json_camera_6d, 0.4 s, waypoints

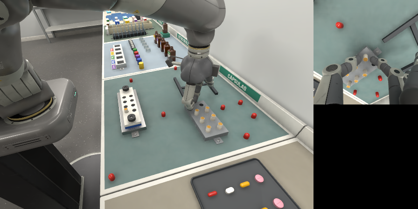R 131 -11 555, 7 76 65, 51 -58 63, 22, tips 0 -23 176, 30 125 157, 0 21 178, -30 121 160. Base. Camera 407, -6 -76 -65
{"arm": {"position": [0.131, -0.011, 0.555], "rotation": [-0.857, -0.290, 0.426, 0.511, -0.583, 0.631], "gripper": 0.022, "thumb": [0.000, -0.023, 0.176], "index": [0.030, 0.125, 0.157], "middle": [0.000, 0.021, 0.178], "ring": [-0.030, 0.121, 0.160]}, "base": [0.000, 0.000, 0.000]}

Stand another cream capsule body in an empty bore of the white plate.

{"arm": {"position": [0.131, -0.010, 0.557], "rotation": [-0.857, -0.290, 0.426, 0.511, -0.584, 0.631], "gripper": 0.008, "thumb": [0.000, -0.017, 0.176], "index": [0.030, 0.124, 0.157], "middle": [0.000, 0.013, 0.178], "ring": [-0.030, 0.125, 0.157]}, "base": [0.000, 0.000, 0.000]}
